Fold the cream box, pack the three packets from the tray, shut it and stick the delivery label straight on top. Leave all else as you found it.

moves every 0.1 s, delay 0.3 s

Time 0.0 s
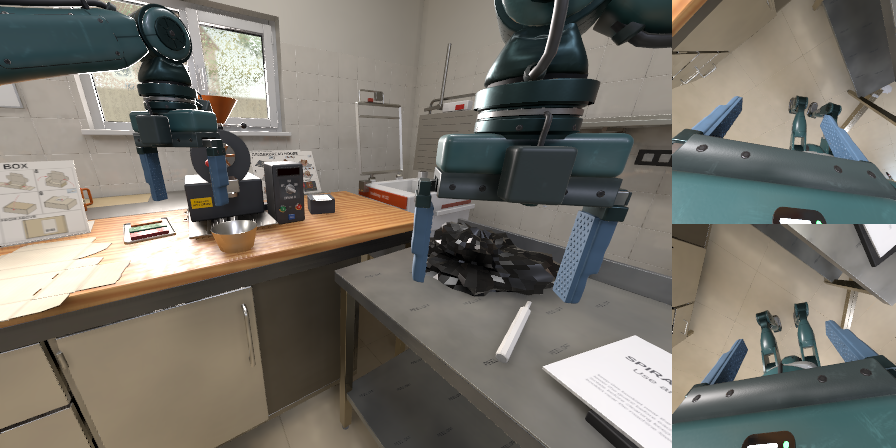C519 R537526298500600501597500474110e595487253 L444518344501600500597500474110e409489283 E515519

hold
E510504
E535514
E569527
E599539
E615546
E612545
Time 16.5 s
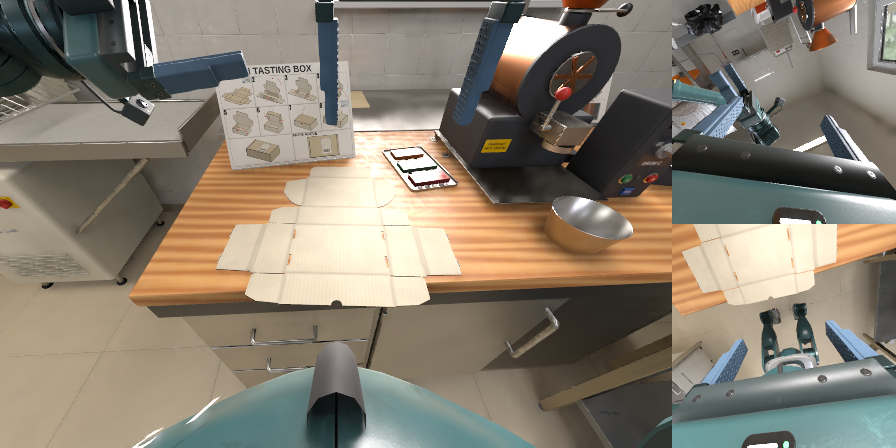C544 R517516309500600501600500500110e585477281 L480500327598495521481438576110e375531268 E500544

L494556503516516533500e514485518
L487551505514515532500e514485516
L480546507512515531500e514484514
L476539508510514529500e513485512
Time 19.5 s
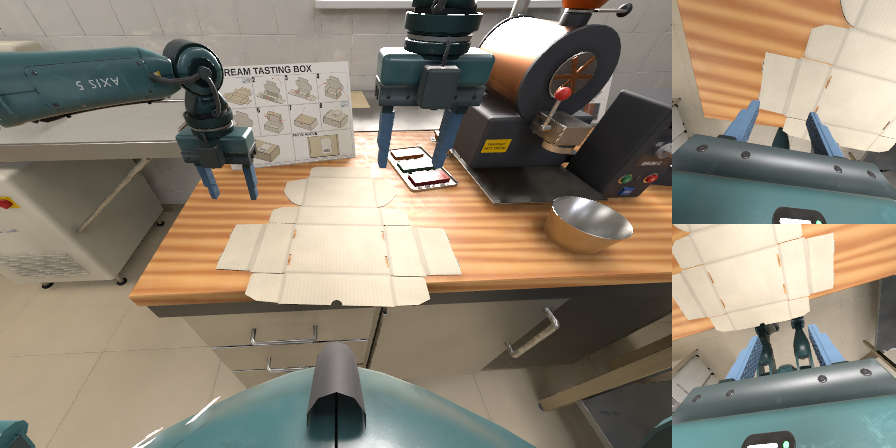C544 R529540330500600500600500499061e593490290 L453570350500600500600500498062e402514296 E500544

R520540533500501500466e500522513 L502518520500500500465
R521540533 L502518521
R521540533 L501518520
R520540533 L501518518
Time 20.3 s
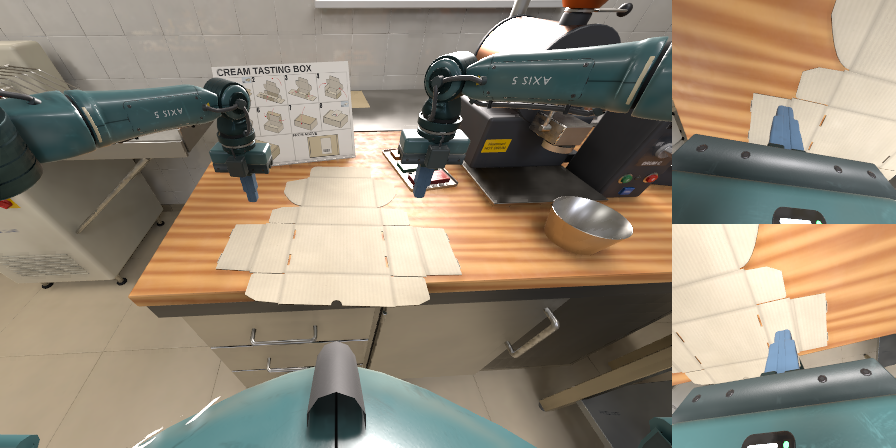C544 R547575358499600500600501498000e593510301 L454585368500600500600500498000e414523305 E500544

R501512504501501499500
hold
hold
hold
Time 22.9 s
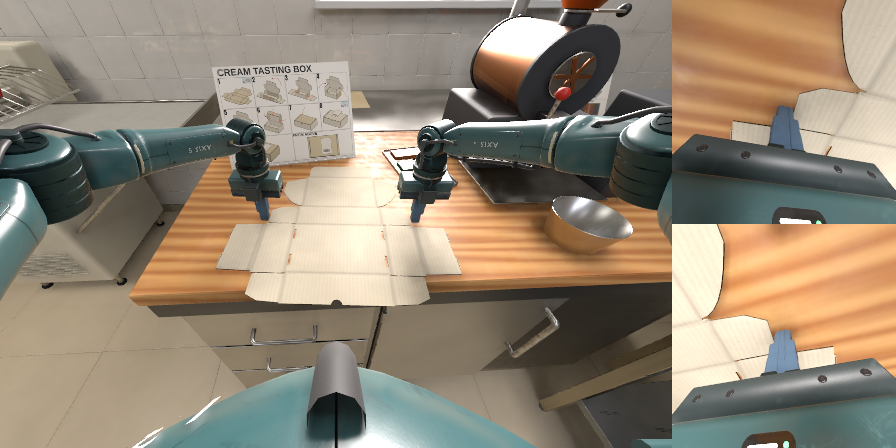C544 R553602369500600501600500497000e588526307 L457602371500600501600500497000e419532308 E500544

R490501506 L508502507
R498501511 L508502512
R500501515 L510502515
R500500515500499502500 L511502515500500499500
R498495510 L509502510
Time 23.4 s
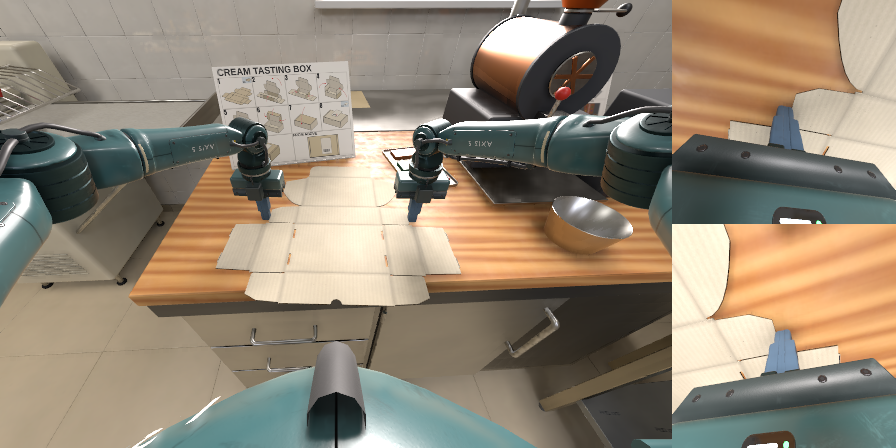C544 R552602370501600500600499497000e586526308 L458602372499600500600501497000e421533309 E500544

R495490504500500503500
R492486501500500509500
R491485501501500516500
R489487501501500519500
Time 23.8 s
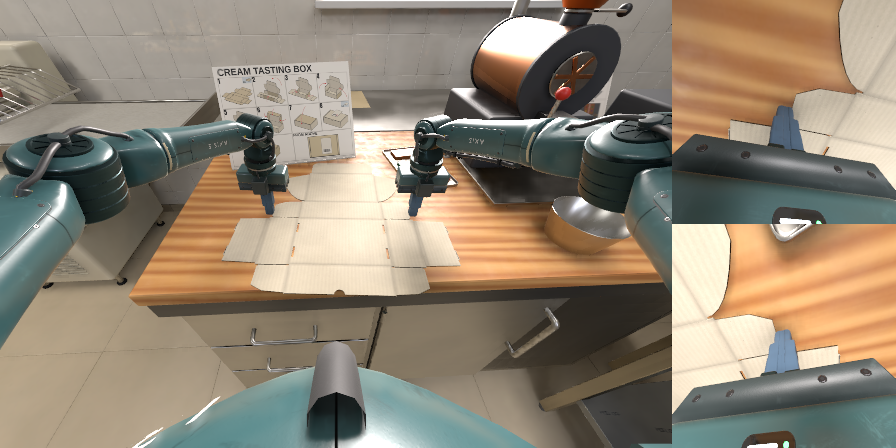C544 R553602375501600500600499498000e582528309 L459602377498600500600502498000e428534311 E500544

R485487501500500519500
R478486500500500519500
R470486500500499519500
R460491500500499513500
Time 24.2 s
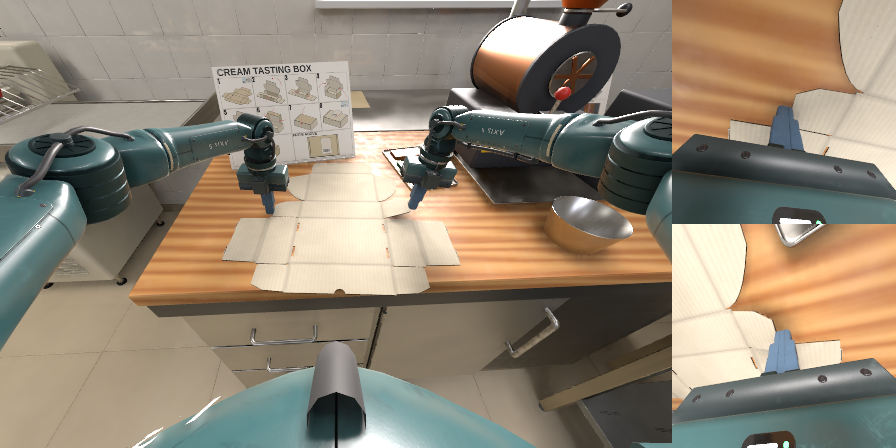C544 R552596375486599501599514497000e588528307 L459602377498600500600502498000e428534311 E500544

R458498501e483498507
R461504501500500500500
R466514501500500498500
R472520501
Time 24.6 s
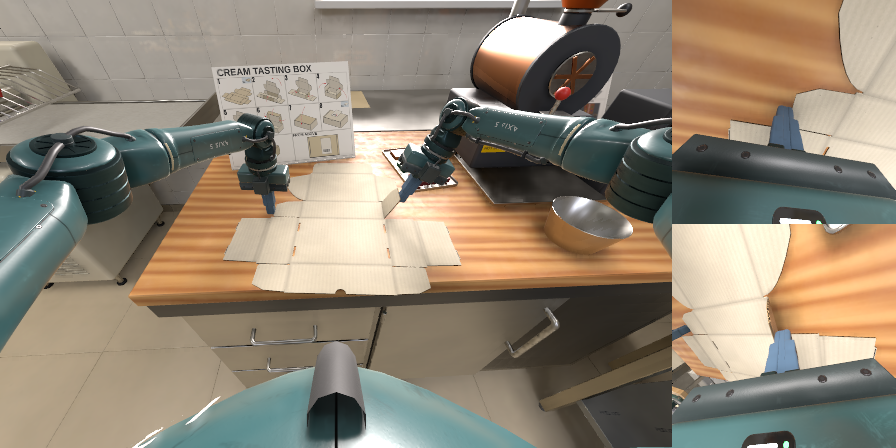C544 R541590376461592501592539498000e590530306 L460602377498600500600502498000e428534311 E500544

R480522501
R487520500
R494516500 L504501500
R498510500 L506502500
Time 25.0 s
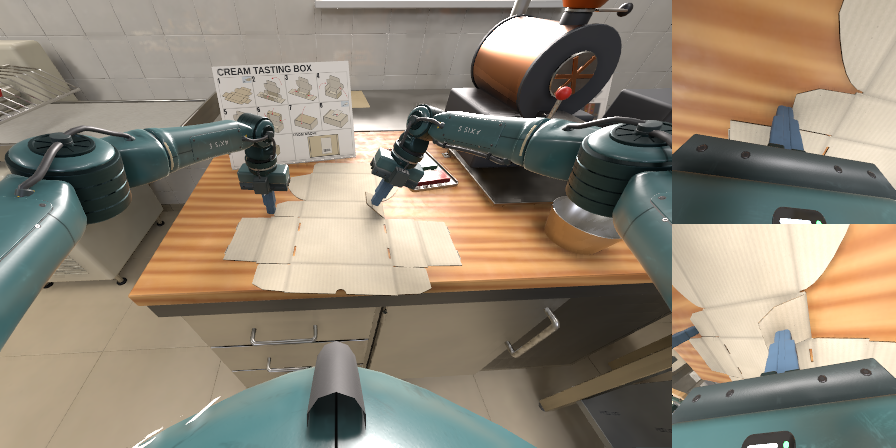C544 R527593376462593501593538498000e580531310 L460602377499600500600501498000e428534311 E500544

L508502500
hold
L508501500
L508496500500501497500
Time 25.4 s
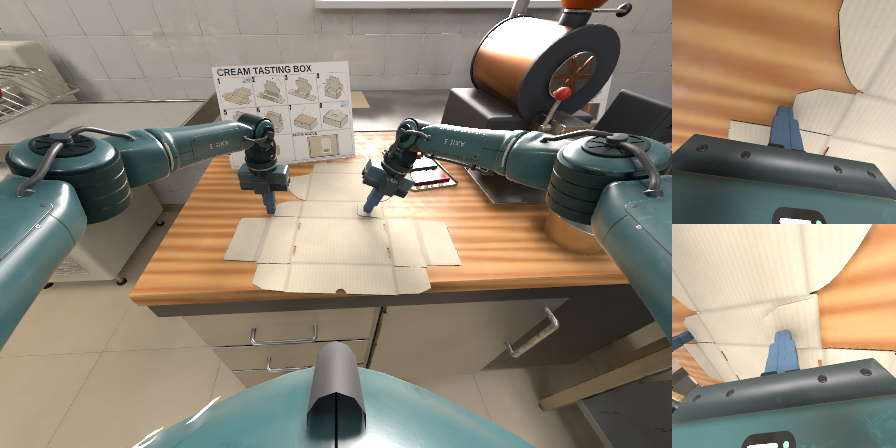C544 R523600376462593501593538498000e578534311 L460602377499600500600501498000e428535311 E500544

L509490500500501495500
R498507500 L511485501499501489500
L513485501499501483500
L515486500499500479500e482500496
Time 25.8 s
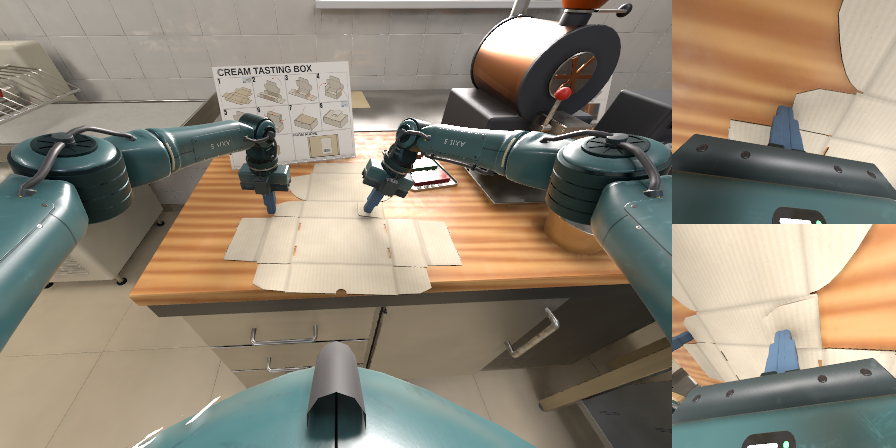C544 R523600376462593501593538498000e578534311 L460602377499600501600502498000e429534311 E500544

L519487500500500479500e484501496
L530486500500501480500
L541488499499501483500
L546496499499501491500
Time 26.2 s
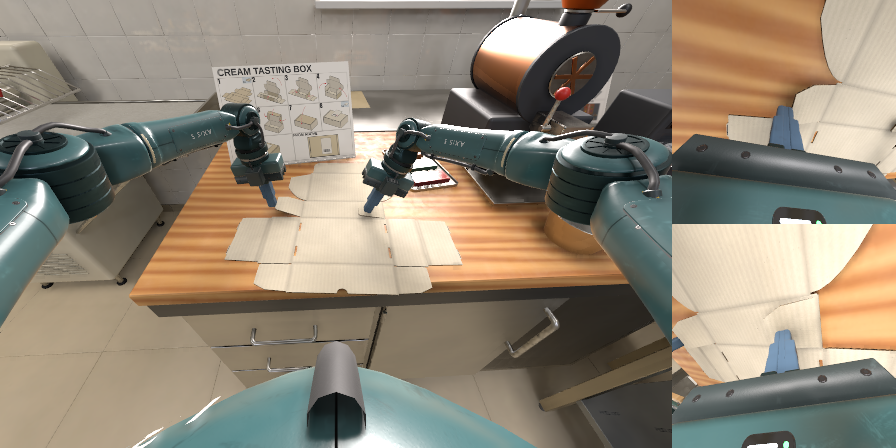C544 R523600376463593501593537498000e577534311 L462596378514599500599486498000e423533309 E500544

L543503500
L538514500500500501500
L531522500500500502500
L522523500
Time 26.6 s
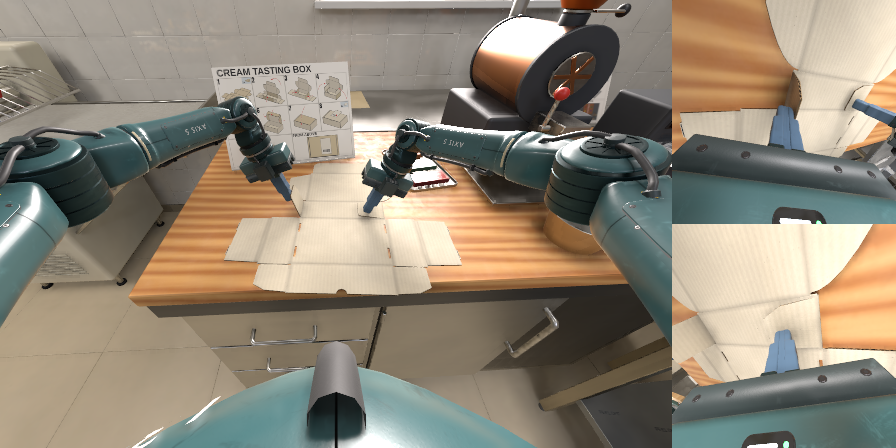C544 R523600376462593501593538498000e577535311 L474590377538592499592462498000e423535310 E500544

L515519501
L508512501
hold
hold
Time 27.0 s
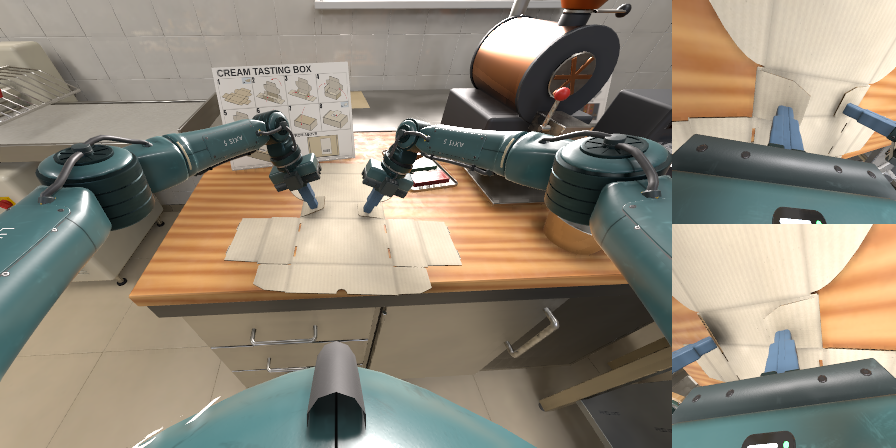C544 R523600376462593501593538498000e577535311 L490598376537593499593463497000e433539312 E500544

R504491499 L494488501
R511476498499500499500 L486473499500500500500
R522465493500500497500 L475465493500499504500
R529465484500500494500 L468468484500500507500
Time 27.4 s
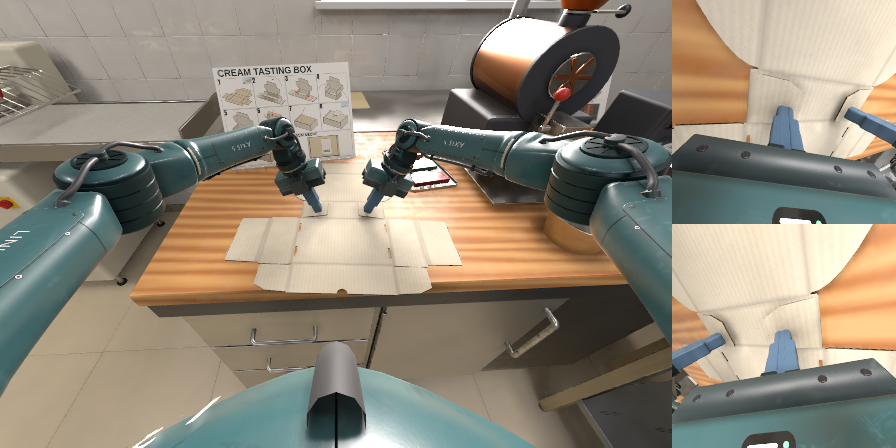C544 R523600377462593501593538498000e577535311 L491600377537593500593463497000e435540312 E500544

R538472478500500491500 L461475479500500510500e463473488
R542480475499500489500 L457483477500500511500
R546492475499499489500 L453494477500500511500
R548504475499499489500e530487480 L451505478500501510500
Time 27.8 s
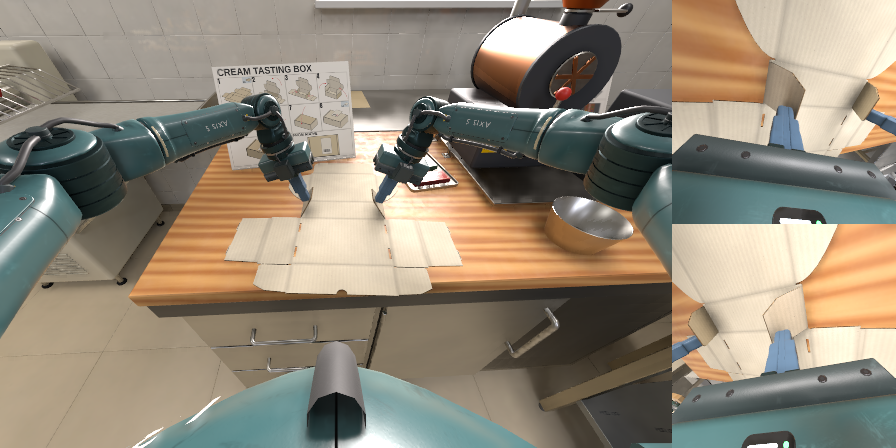C544 R531588373467594501594533498000e586526308 L482587373532595500595468497000e425531310 E500544

R549511476499500489500e528491480 L451511480499501510500
R549512477499500490500e527495480 L451513480499500510500
R549513477499500490500e526498479 L451513480500500510500
R547514479500500490500e523499480 L454513481500500509500
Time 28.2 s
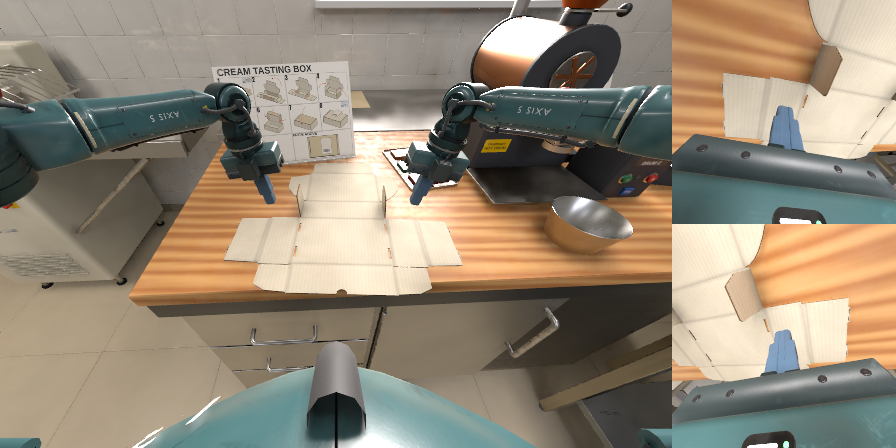C544 R550584362482598501598518498000e600518300 L463584363517599501599483497000e409524303 E500544

R532517485500500493500 L469516487500500506500
R516517493 L485518493500500503500
R506513497499500499500 L495513498
hold
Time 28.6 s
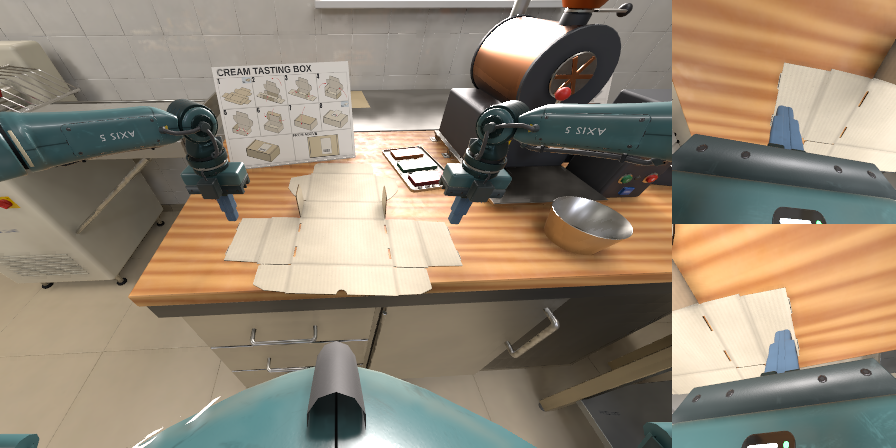C544 R569589353495600500600505498000e611517290 L444589356504600501600496497000e397524295 E500544

L500500500
hold
hold
hold
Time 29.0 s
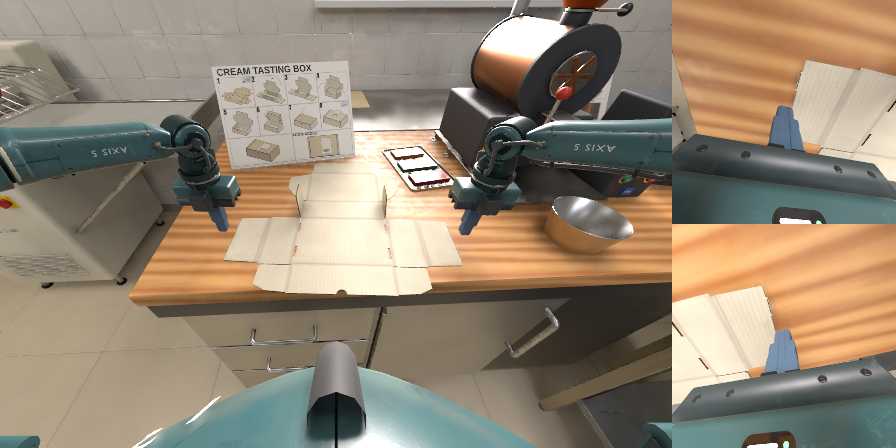C544 R575594350500600500600500498000e613518289 L438595353500600501600500497000e395525293 E500544

L500499500
hold
hold
hold
R501512499 L500512501
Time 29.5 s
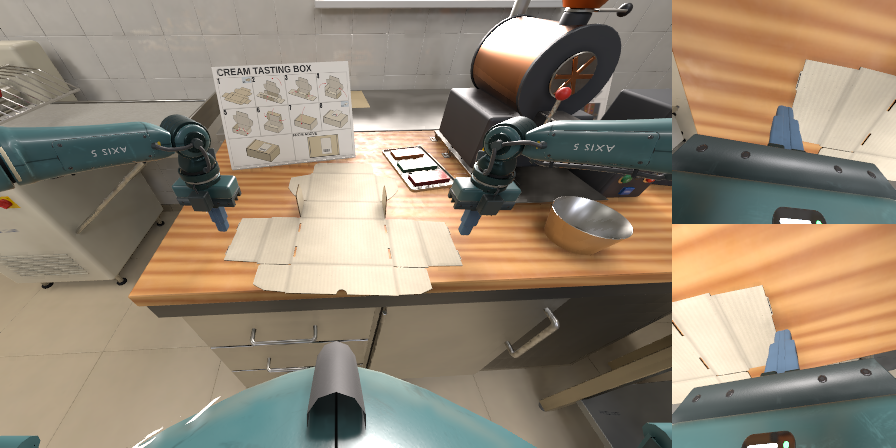C544 R575594350500600500600500498000e613518289 L438595353500600501600500497000e395525293 E500544

R501523498 L500523501
R500522499 L501522501
R497513500 L502513501
R493506500 L504505499
R489502500 L506501499
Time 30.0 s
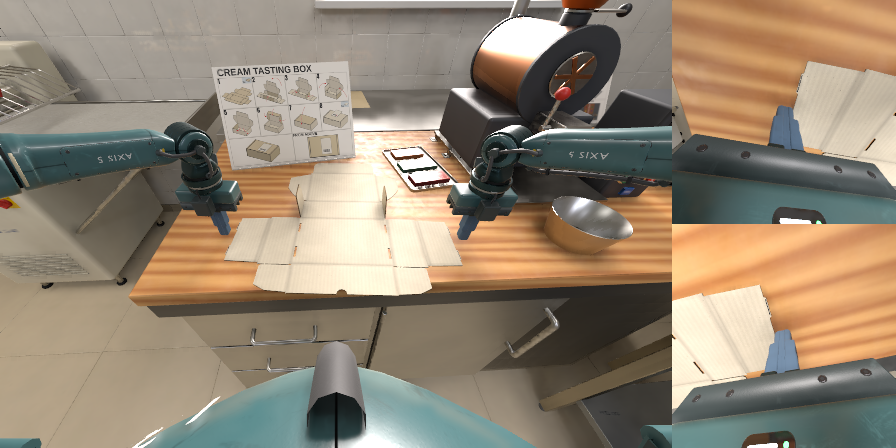C544 R575599350500600500600500498000e613521290 L438599353500600501600500497000e395528294 E500544

R491500500 L506500500
R493499500 L504500501500501500500
R493495500
R493489501500500503500
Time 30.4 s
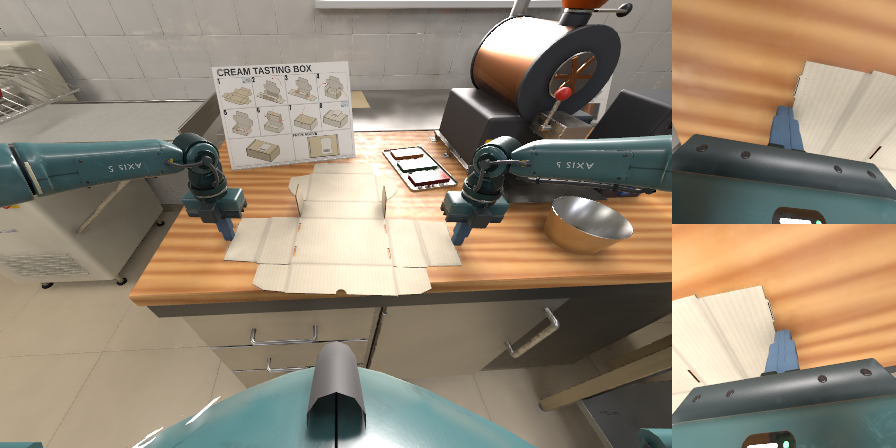C544 R574603350500600500600500498000e612522291 L439603354500600501600500497000e396529295 E500544

R491485501500500510500 L505500500
R489484501501500516500
R487486500501500519500
R483487500501499520500e511504489
